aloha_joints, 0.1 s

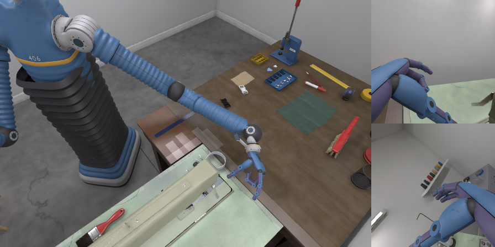R joints 41 -7 -3 108 19 -54 84, 848 -38 1349, 50 85 17, 86 -50 -1, 116, tips 15 -27 139, 23 111 142, 6 111 142, -11 112 137. L joints -4 48 49 64 99 -55 -11, 514 1007 921, 71 -48 -51, -67 -69 -27, 85, tips 15 27 139, 15 -111 142, 7 -35 81, -9 -31 70. Torso joints 435. Camera 878 860 1794, -60 -11 -79, -13 99 -4
[-0.062, 0.843, 0.848, 1.113, 1.725, -0.962, -0.186, 0.73, 0.015, 0.027, 0.139, 0.015, -0.111, 0.142, 0.007, -0.035, 0.081, -0.009, -0.031, 0.070, 0.722, -0.119, -0.055, 1.885, 0.340, -0.941, 1.464, 1.00, 0.015, -0.027, 0.139, 0.023, 0.111, 0.142, 0.006, 0.111, 0.142, -0.011, 0.112, 0.137, 0.435]

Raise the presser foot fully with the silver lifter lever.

[-0.038, 0.816, 0.803, 1.150, 1.692, -0.909, -0.147, 0.73, 0.015, 0.027, 0.139, 0.015, -0.111, 0.142, 0.007, -0.035, 0.081, -0.009, -0.031, 0.070, 0.723, -0.119, -0.055, 1.885, 0.339, -0.943, 1.464, 1.00, 0.015, -0.027, 0.139, 0.023, 0.111, 0.142, 0.006, 0.111, 0.142, -0.011, 0.111, 0.137, 0.434]
